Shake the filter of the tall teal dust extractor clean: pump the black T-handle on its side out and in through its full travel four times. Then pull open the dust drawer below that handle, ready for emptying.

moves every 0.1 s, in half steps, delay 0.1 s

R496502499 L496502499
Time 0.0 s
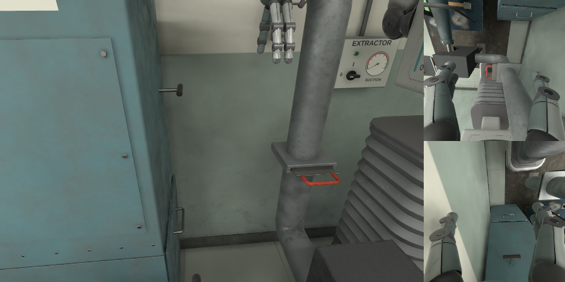C527 R563518500500600500509500400126t500425646i512574647m488574647e626422442 L530516385500600500491500600126t500575645i512426647m488426647e588463315

R482504491500504498500t500506500i500494500m500494500 L496502499
R459506479499512496500t500512500i500489500m500489500
R434510466501520494500i500489500m500489500
R412512456501528494500t500510499i500490499m500490499
R401514451501534494500t500507500i500489500m500489500e455524488
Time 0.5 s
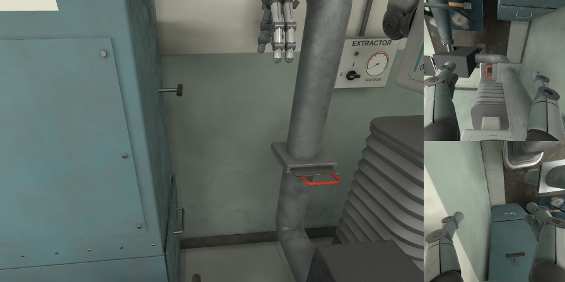C527 R554519495503600499499499400109t500436646i512562647m488562647e620425440 L530516386499600500491500600126t500575645i512426647m488426647e588463315

R397516450499536494500t500506500i500489500m500489500e455524496
R400518456497536496500t500505500i500488500m500488500e452530495
R401520460497536496500t500506500i500489500m500489500e449536491
R404520463497538496500t500507500i500489500m500489500e450536495
R408520466498538498500t500508500i500489500m500489500e457534500
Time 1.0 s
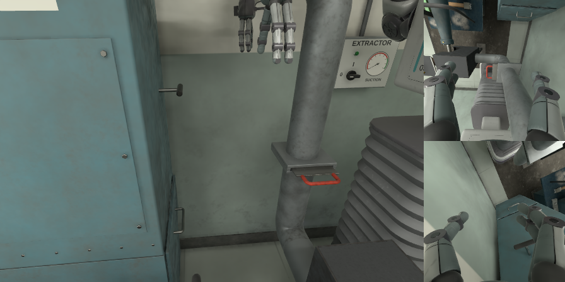C527 R529523483507600497467499406083t500446646i512546647m488546647e601436439 L530516385499600500491500600126t500575645i512426647m488426647e588463315

R411522470498538500500t500509500i500495500m500495500e460534502
R414524474498536500500t500509500i500495500m500495500e464534505
R414522477496538501500t500509500
R419526481496538501500t500499500i500499500m500499500
R424526484496538503500t500507499i500491499m500491499
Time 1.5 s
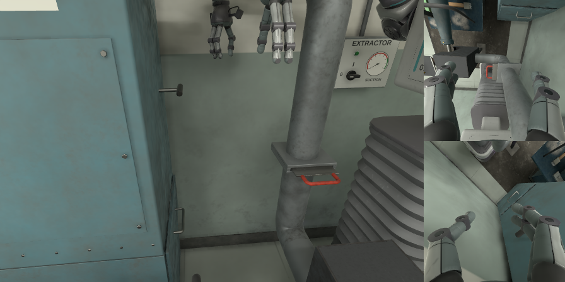C527 R507528477507599492437498422062t500458646i512538647m488538647e586449442 L530516385499600500491500600126t500575645i512426647m488426647e588463315

R426526487497538505500t500503500i500499500m500499500
R429526491497538505500t500505500
R432530495497538505500
R435528498497536507500
R435528502495536507500e487518519
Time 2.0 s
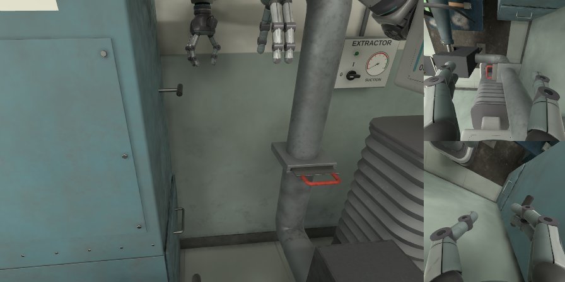C527 R490535474500599488415494448057t500462646i512536647m488536647e576463447 L530516385499600500491500600126t500575645i512426647m488426647e588463315

R440530503495536507500e491514518
R442530507495538507500e491520508
R447530508498536509500
R451528511498532509500
R459522510497528507500
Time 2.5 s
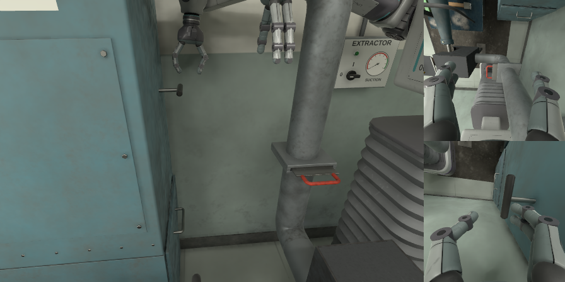C527 R476542476490599486403487477057t500462646i512536647m488536647e570474454 L530516386500600500491500600126t500575645i512426647m488426647e588463315

R467520508499522504500
R476512504499512504500
R486508503500506502500
R492502500
hold
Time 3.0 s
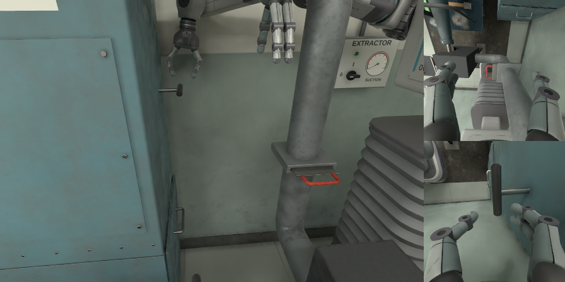C527 R471545478485598487402484491057t500462646i512536647m488536647e568479457 L530516386500600500491500600126t500575645i512426647m488426647e588463315

Rt500501500i500499500m500499500
R487518496t500505500i500495500m500495500
R481544495498500502500e498508478
R477560496t500505500i500495500m500495500e496520480
R475552497498498502500t500505500i500495500m500495500
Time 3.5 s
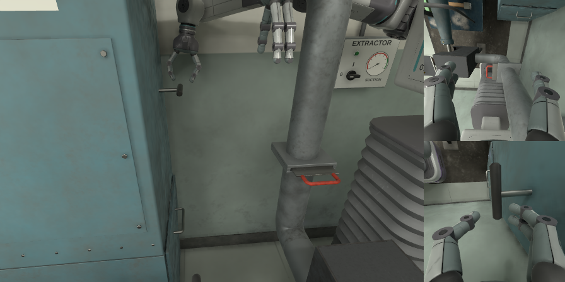C527 R470550477484598486402483491049t500466646i512532647m488532647e568481457 L530516385500600500491500600126t500575645i512426647m488426647e588463315

R479540496t500506500i500494500m500495500
R485528497t500506500i500494500m500494500
R489516496t500506500i500494500m500494500
R491508496t500506500i500494500m500494500
Rt500506500i500494500m500494500
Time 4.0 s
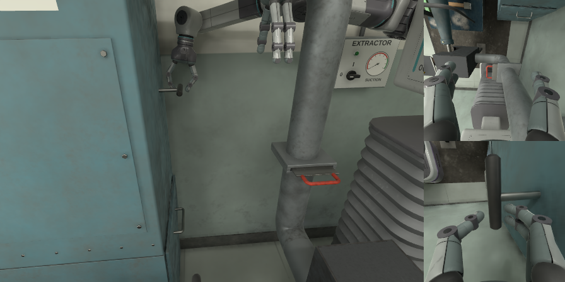C527 R468558477484598486402482491033t500474646i512525647m488525647e566488459 L530516386500600500491500600126t500575645i512426647m488426647e588463315

Rt500506500i500494500m500494500
Rt500506500i500494500m500494500
Rt500506500i500494500m500494500
Rt500506500i500499500m500494500
Rt500501499i500498499m500499499
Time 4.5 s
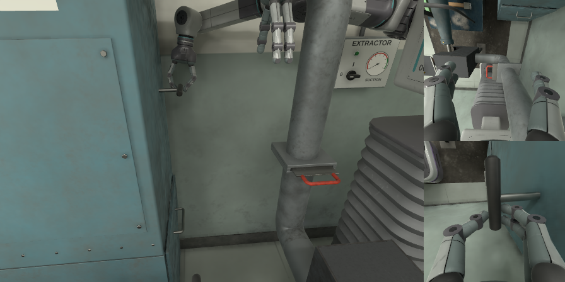C527 R468558477484598486402482491018t500482646i512518647m488517647e566488458 L530516386500600500491500600126t500575645i512426647m488426647e588463315

Rt500513494i500489496m500490496
Rt500523488i500479492m500481492
Rt500530483i500474488m500475488
Rm500476489
R504500501
R523498502
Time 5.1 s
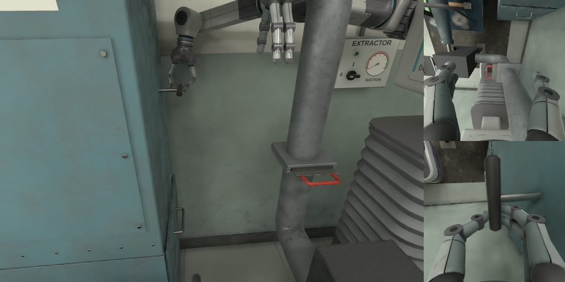C527 R468558477484598486402482491014t500485645i512516646m488515646e566488458 L530516386500600500491500600126t500575645i512426647m488426647e588463315

R550498505
R574498506
R585498508t500526485i500473488m500474488
R585498508
R568498505
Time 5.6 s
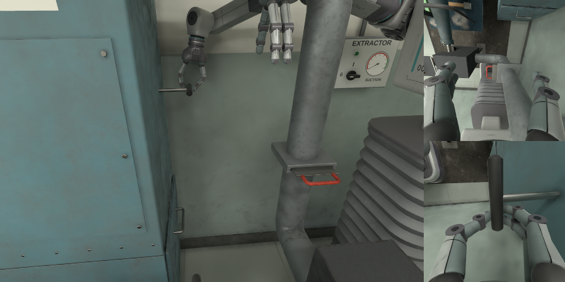C527 R480558478482597485402481491014t500488644i512520647m488519647e571475444 L529516386500600500491500600126t500575645i512426647m488426647e588463314

R502500500500500500500
R504500499
hold
hold
hold
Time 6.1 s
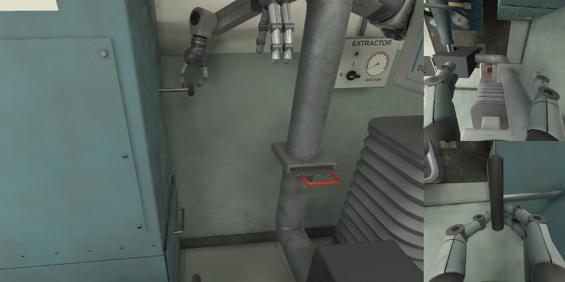C527 R479558477481597485403479491014t500488644i512520647m488519647e571475444 L529516386500600500491500600126t500575645i512426647m488426647e588463314

hold
R508500500500500488500
R508500500502500477500
R510500500502500469500
R516500501504500465500
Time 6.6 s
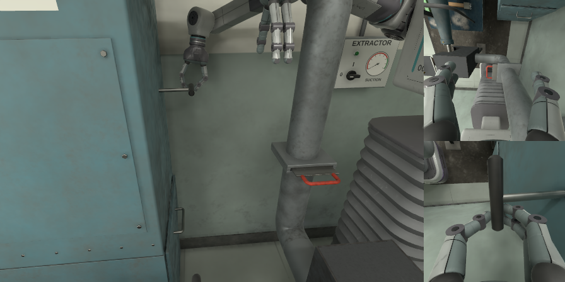C527 R479558478487598486401485491014t500488644i512520647m488519647e570478447 L529516386500600500491500600126t500575645i512426647m488426647e589463314

R525498503504500465500
R534496506504500467500
R536488505503500473500
R534484506501500482500t500513491i500470487m500473488
R529482505500500488500t500512492
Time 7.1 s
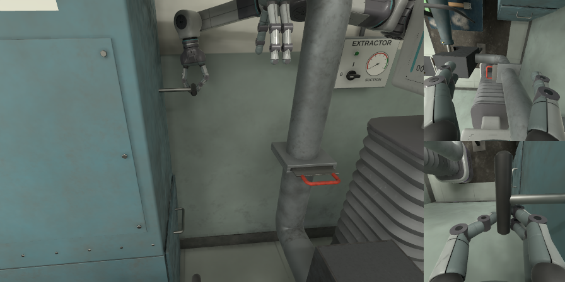C527 R485560478514598488401513491003t500500638i512521648m488518647e566488456 L529516386500600500491500600126t500575645i512426647m488426647e589463314

R523482506501500494500t500511493
hold
hold
hold
hold
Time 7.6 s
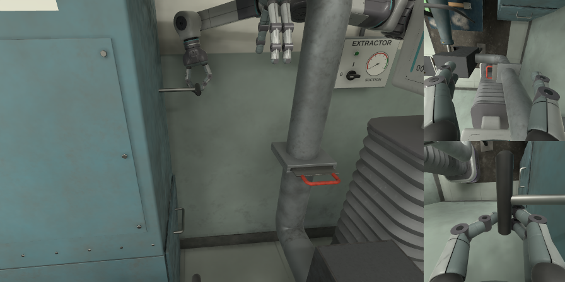C527 R488560478520597489402519491002t500501638i512522648m488519647e566488456 L529516386500600500491500600126t500575645i512426647m488426647e589462314

R515484503500502498500
R521484504
R519484505500500498500
hold
R513482504
R513482504t500508494
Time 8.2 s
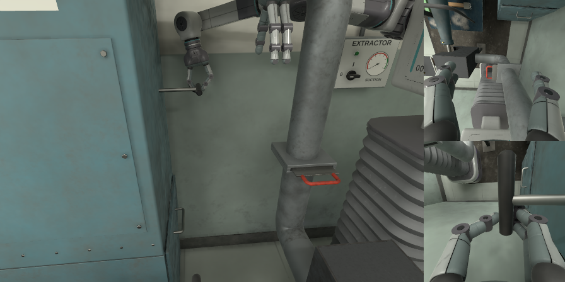C527 R490560478522597488403521491001t500503637i512522648m488519647e566487455 L529516386500600500491500600126t500575645i512426647m488426647e589462314

hold
R509482504
R494482503500502510500
R476484501499502518500
R453482499499500529500
R436482498496500535500
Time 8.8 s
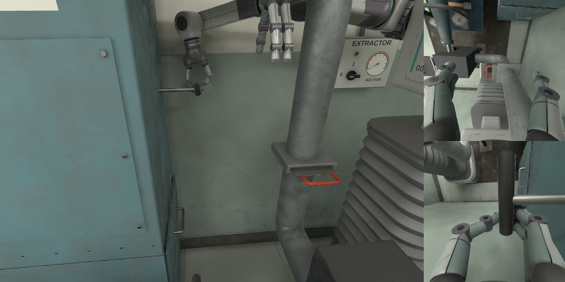C527 R488560478517598488402516491000t500503637i512522648m488519647e566487455 L529516386500600500491500600126t500575645i512426647m488426647e589462314

R426478496495500540500
R422476496496500542500i500472488m500476489e505468493
R430472497497500537500
R449470499499502529500
R484468501500502512500
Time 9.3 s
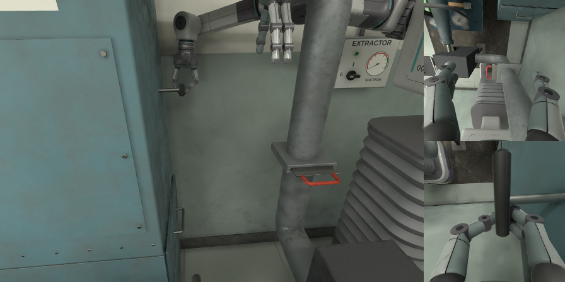C527 R471562477491599485401490491000t500500638i512514646m488510645e566490458 L529516386500600500491500600126t500575645i512426647m488426647e589463314

R515466505502500498500t500512492i500481490m500485492
R542466508503500481500
R563466509503500473500
R573468511504500467500t500516491i500478490m500482492
R577468510504500467500m500481491
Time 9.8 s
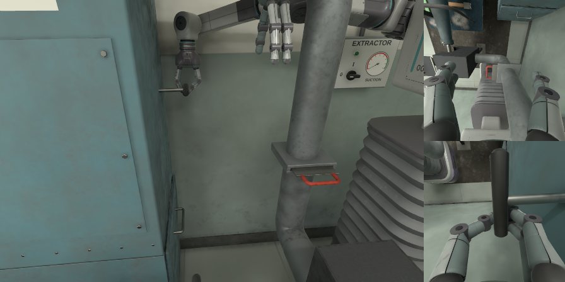C527 R477562477501599487400499491000t500499639i512511645m488508644e566488456 L529516386500600500491500600126t500575645i512426647m488426647e589463314

R567472510503502473500i500477489
R550472507501502482500
R517474505499500496500i500475488
R486474501498500513500
R457476498499500527500t500510492
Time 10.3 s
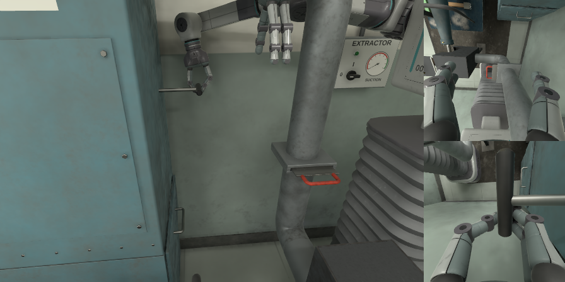C527 R489561478521597488402520491000t500505638i512516647m488513646e566488455 L529516386500600500491500600126t500575645i512426647m488426647e589462314

R436474496498500535500e507468493
R424474496496500542500
R422472494496502543500
R430470497495502540500
R447466498498500531500
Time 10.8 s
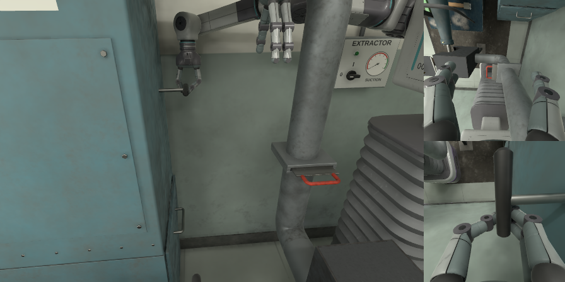C527 R475562477497599486401496491000t500503639i512512646m488509645e566489458 L529516386500600500491500600126t500575645i512426647m488426647e589462314

R480464502499500514500t500512491
R513464504502500498500
R542462506501500484500
R561464509501502473500
R573464509502502469500
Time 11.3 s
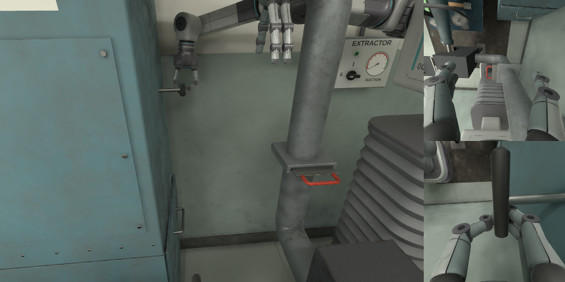C527 R474563477495599487401494490000t500502639i512509646m488506644e566489457 L529516386500600500491500600126t500575645i512426647m488426647e589462314

R575466510504500469500
R567468510503500473500
R550470507501500482500
R517472503499500496500
R484474501498500513500
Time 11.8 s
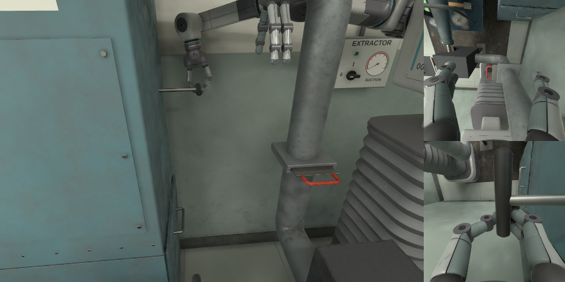C527 R489561478520597489402519491000t500504638i512515647m488512646e566487454 L529516386500600500491500600126t500575645i512426647m488426647e589462314

R457476498497502527500e506468491
R436474496497502537500e508466488
R426474496496500542500e506468489
R422470494496500542500e510466488
R430468495497500539500
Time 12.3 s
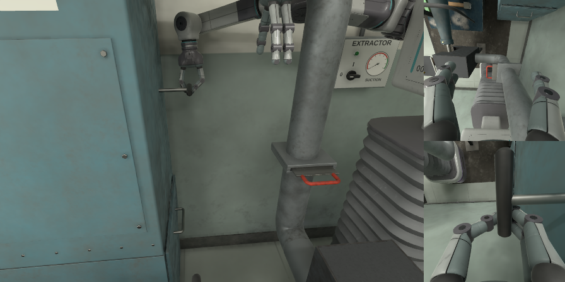C527 R478562477503599487400501491000t500504638i512514647m488511645e566489457 L529516386500600500491500600126t500575645i512426647m488426647e589463314

R447466498498500531500
R480464502499500514500
R515462503500502498500
R542462506501502484500
R561464509503500473500
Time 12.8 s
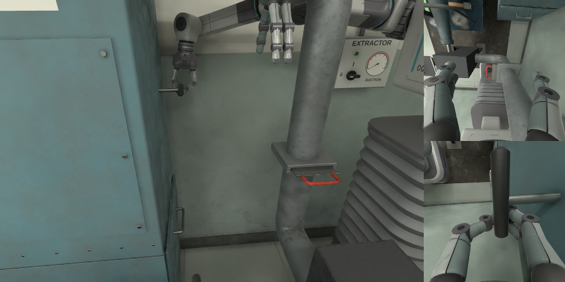C527 R471563477491599486401489491000t500502639i512508646m488506644e566489457 L529516386500600500491500600126t500575645i512426647m488426647e589463314

R573464509504500469500
R577466510502500469500
R567468508501500473500
R552470506500500480500
R517472503499502496500
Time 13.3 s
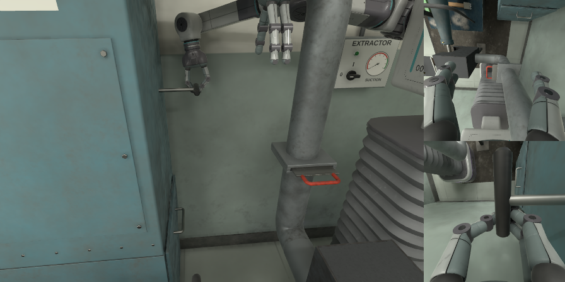C527 R488562478518598489402517491000t500503639i512513646m488510645e566487455 L529516386500600500491500600126t500575645i512426647m488426647e589462314

R486474501498502513500
R459476498499500527500
R440474495496500535500
R428472495496500542500e508462488 L501500496
R424470494496502542500
